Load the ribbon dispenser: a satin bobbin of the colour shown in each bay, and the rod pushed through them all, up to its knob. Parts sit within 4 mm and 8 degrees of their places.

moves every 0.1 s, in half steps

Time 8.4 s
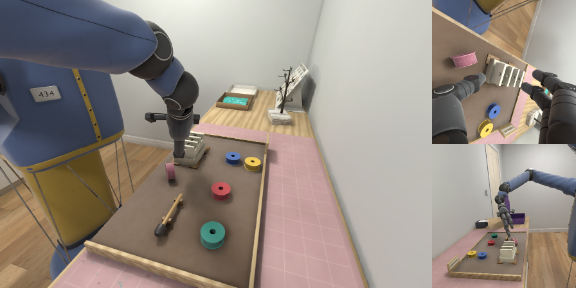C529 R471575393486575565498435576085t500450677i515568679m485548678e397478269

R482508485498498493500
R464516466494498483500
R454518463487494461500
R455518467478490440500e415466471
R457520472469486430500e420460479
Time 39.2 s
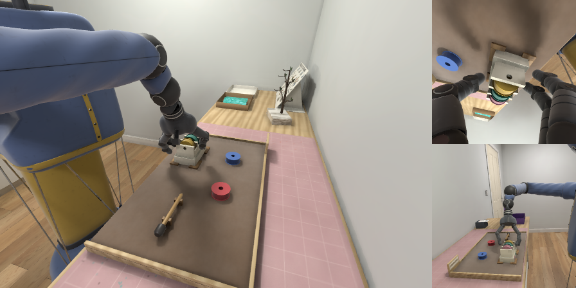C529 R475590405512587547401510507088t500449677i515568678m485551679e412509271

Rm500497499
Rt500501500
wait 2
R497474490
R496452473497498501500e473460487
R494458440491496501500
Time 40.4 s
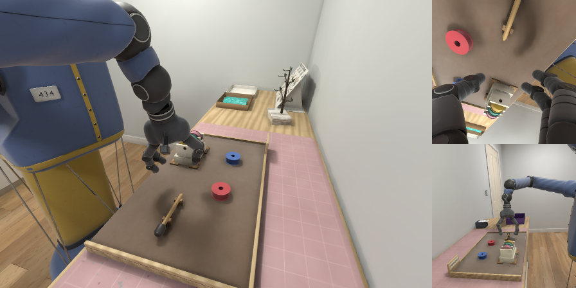C529 R472585370508595530401510496086t500450677i515568678m485549678e396494262

R487516390473488502500
R488516388475488503500
R488516388474490505500
R487516390477492504500e472470495
R489514401481492503500e467442502
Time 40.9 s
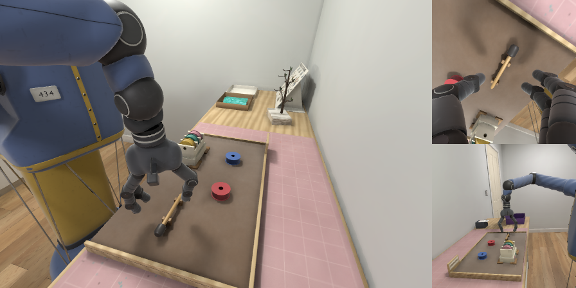C529 R468590338503599511401505485086t500450677i515568678m485549678e386487259

R490512417486494503500e468424511
R494508440e474450507
R495504459e480486496
R497502480e490502494
hold
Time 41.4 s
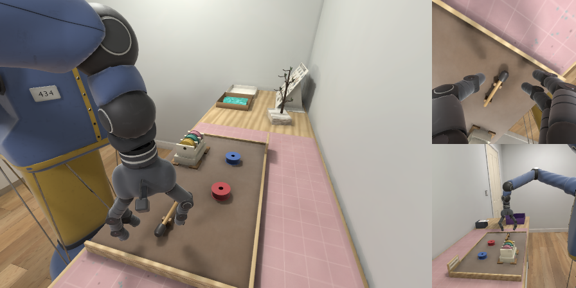C529 R467592325502600507402503483086t500450677i515568678m485549678e379476260

hold
R499496504498500499500
hold
R499498502
hold
hold
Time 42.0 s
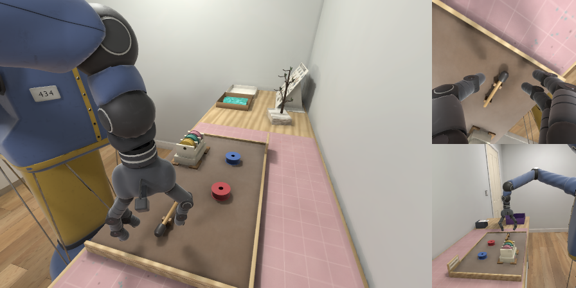C529 R467592325502600506402503483086t500450677i515568678m485549678e380476260

hold
R499518504
R499536504
R499540502
R499532502500502500500
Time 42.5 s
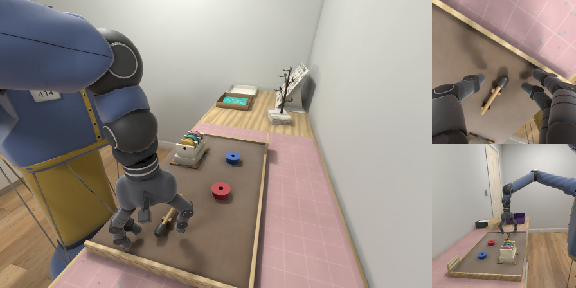C529 R467600325502600507402503483086t500450677i515568678m485549678e381480259

R499516504
hold
hold
hold
Rt500512500m500489500
Rt500516502m500489502
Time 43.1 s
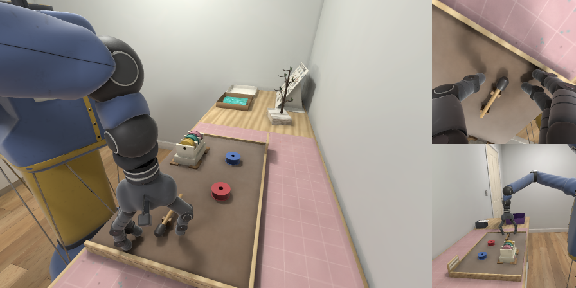C529 R467601325502600507401503483083t500452677i515568678m485548678e382482259

Rt500516501
Rt500516500m500491502
Rt500518499m500489501
Rm500488500
Rt500509499m500487499
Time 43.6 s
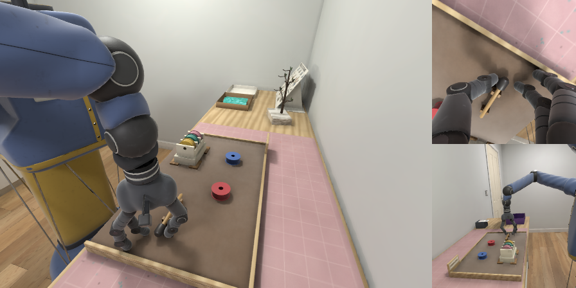C529 R467601325502600507401503483048t500479677i515568678m485531681e382482259

Rm500486499
Rt500503499m500487498
R499498502t500504499m500487498
Rm500486497
Rt500505498m500485496
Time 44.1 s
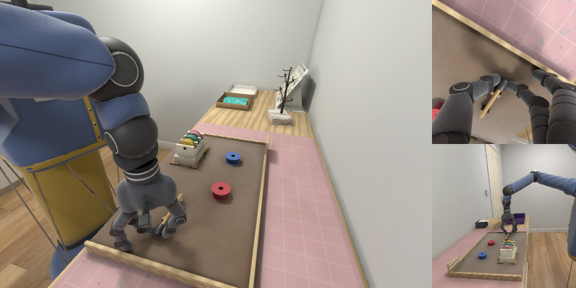C529 R467601325502600507401503483040t500481677i515568678m485518680e382482259

R500494504t500507498
R499472513t500509497
R495448528t500510496
R490446563500498500500t500511496e512466520
R486460596e529472524
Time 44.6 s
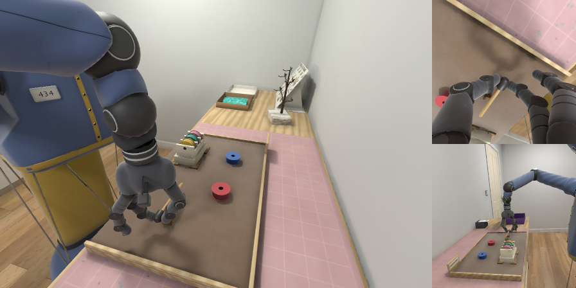C529 R466593332502600507402504483039t500481677i515568678m485517681e383477261

R483478614502496501500e548486532
R486488619504496500500e552494531
R490494608504496500500
R494494592
R499496568
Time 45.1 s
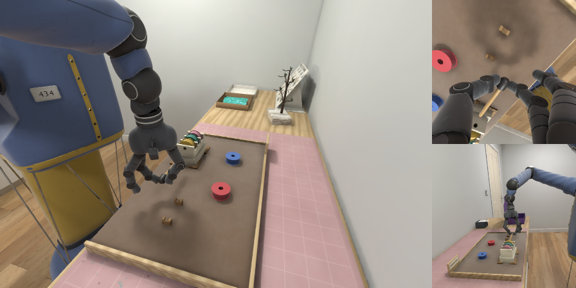C529 R462590361503600508402504480039t500482677i515568678m485517681e397473271

R503496546
R504498523
hold
hold
hold
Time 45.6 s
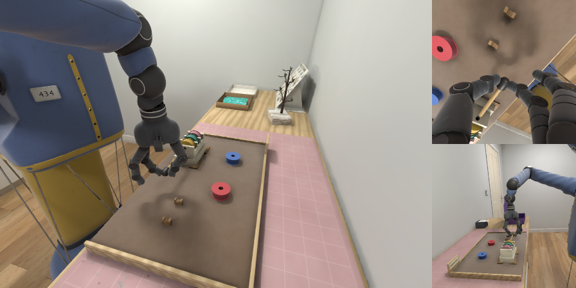C529 R463590366502600509402504480039t500482677i515568678m485517681e402473274

hold
hold
R499498504
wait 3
R503498510
R507498516
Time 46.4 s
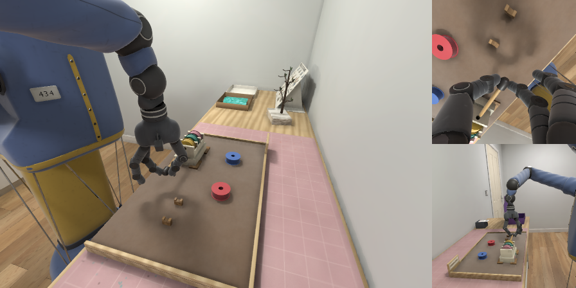C529 R463590368502600509402504480039t500482677i515568678m485517681e402473274

R506498517
R503498519
R505498521
R507498526e517496517
R508498533
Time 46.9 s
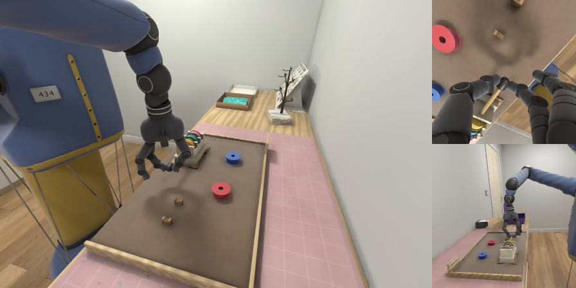C529 R465590373502600508402504480039t500482677i515568678m485517681e407473278

R509498538
R511498543
R510498545
R512498546
R512498546
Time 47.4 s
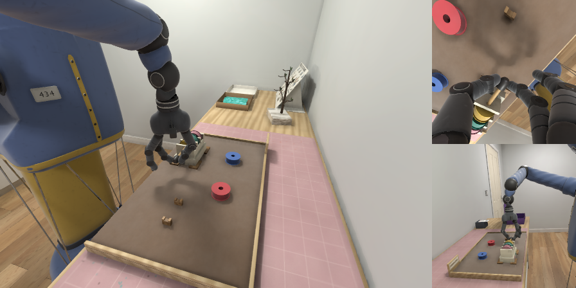C529 R469590384502600508402504480039t500482677i515568678m485517681e415472286

R512498546
R511498543
R510498540
R508498535e520496525
R507498531
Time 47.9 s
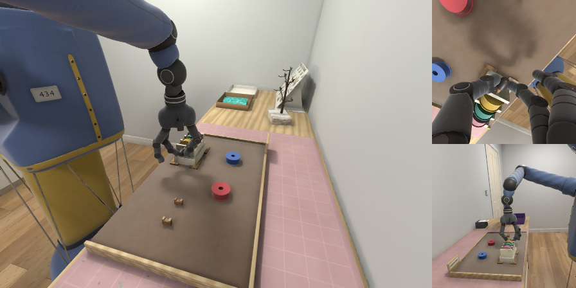C529 R471590395502600508402504480038t500482677i515568678m485517681e423472294

R506498524
R502498516
R502498512
hold
hold
hold
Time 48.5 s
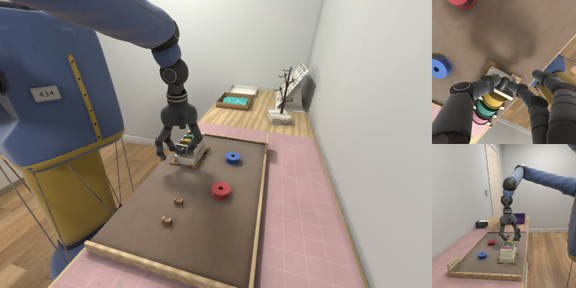C529 R472590397502600508402504480038t500482676i515568678m485518681e425472297

hold
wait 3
Rt500487500m500511500
Rt500488499m500510500
Rt500489498m500509499
R502496507500500500500t500486500m500509500
